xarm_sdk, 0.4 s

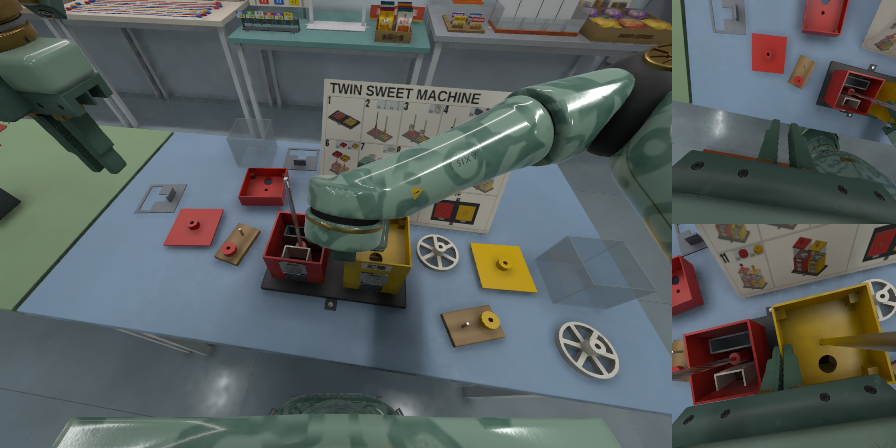R 415 -22 121, 41 -6 -91, -14 -99 0, 2. L 415 286 301, -1 0 -100, -14 -99 0, 14. Base. Head 0 54. Camera 175 0 498, 59 0 -81, 0 -100 0
right.set_servo_cartesian([414.8, -21.8, 121.5, 179.8, -24.7, -7.8])
right.set_gripper_position(19)
left.set_servo_cartesian([414.6, 285.9, 301.4, 180.0, 0.5, -8.1])
left.set_gripper_position(106)
base.move(0.0, 0.0, 0.0)
head.move(0.1, 53.9)

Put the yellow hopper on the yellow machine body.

right.set_servo_cartesian([415.3, -21.6, 134.0, 179.8, -24.6, -7.8])
right.set_gripper_position(111)
left.set_servo_cartesian([414.8, 285.8, 301.3, 180.0, 0.6, -8.1])
